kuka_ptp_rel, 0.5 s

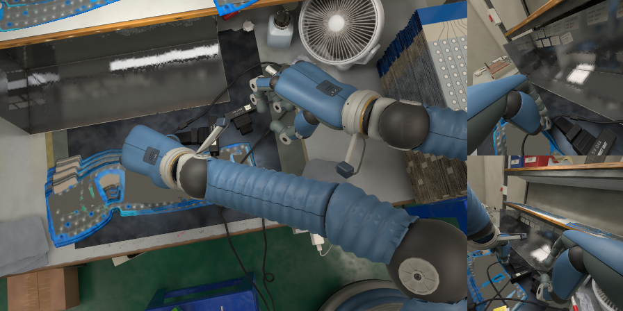R joints 110 -10 66 61 90 28 -118, 775 366 179, 4 40 -92, 87 44 23, 10, tips 30 50 176, 32 101 178, 11 70 120, -19 65 106. L joints 116 -9 -46 89 -95 16 161, 790 628 28, 18 -4 -98, -50 -87 -6, 0, tips 27 -58 199, 30 -85 201, 11 -70 107, -18 -66 95. Torso joints 97. Camera 495 495 1066, 23 -4 -97, -18 -98 0

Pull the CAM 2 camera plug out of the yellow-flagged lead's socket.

R: PTP_REL {A1 0.11, A2 0.07, A3 -0.04, A4 0.18, A5 -0.10, A6 -0.04, A7 0.19}
R: GRIP(9.5)
L: PTP_REL {A1 2.43, A2 -1.04, A3 -2.56, A4 -0.62, A5 -3.50, A6 4.70, A7 2.17}
L: SET_thumb({thumb_x 0.0, thumb_y 2.3, thumb_z 1.0})
L: SET_index({index_x 0.1, index_y -2.5, index_z 1.4})
L: SET_middle({middle_x 0.1, middle_y -1.6, middle_z -3.4})
L: SET_ring({ring_x -0.1, ring_y -2.7, ring_z -3.8})
